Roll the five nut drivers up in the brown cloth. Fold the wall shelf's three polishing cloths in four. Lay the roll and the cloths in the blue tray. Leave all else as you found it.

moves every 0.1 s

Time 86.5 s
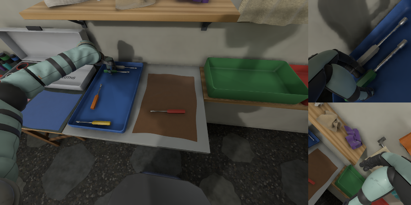C557 R528482274500600500514500599081t513490603i518589604m503590605e585479236 L432614379500600500490500400031t513483605i518439605m503439605e392562291 E509541

hold
hold
hold
Lt500494500i500506500m500505500
hold
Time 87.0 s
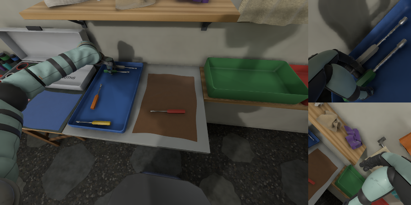C557 R528482274500600500514500599081t513490603i518589604m503590605e585479236 L432614379500600500491500400026t513480605i518442606m503441605e393562291 E509541

Lt500494500i500506500m500505500
Lt500495500i500506500m500505500
Lt500496500i500506500m500505500
Lt500495500i500506500m500505500
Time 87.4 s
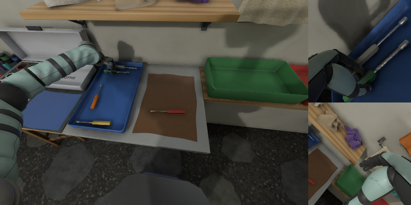C557 R528482274500600500514500599081t513490603i518589604m503590605e585479236 L432614379500600500491500400016t513476605i518447606m503447605e393562291 E509541

Lt500498499i499503499m501500500
Lt501487496i499508497m500503499
Lt502476491i499515494m500506497
Lt504470486i499519491m500509495
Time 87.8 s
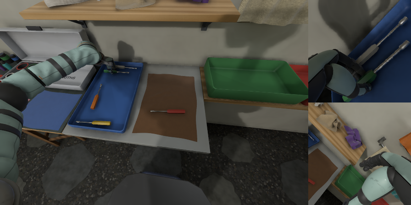C557 R528482274500600500514500599081t513490603i518589604m503590605e585479236 L432614379500600500491500400014t512474604i518448606m503447605e393562291 E509541

Lt504471487
Li498520491m501510496
hold
Lt504471487i496519492
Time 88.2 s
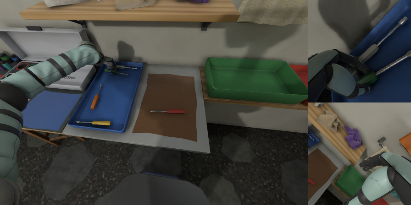C557 R528482274500600500514500599081t513490603i518589604m503590605e585479236 L432614379500600500491500400013t511474604i525452605m504446605e393562291 E509541

hold
L500493498t508470486i491514493m499512495
L500486498
L501478497t510470486i495517492
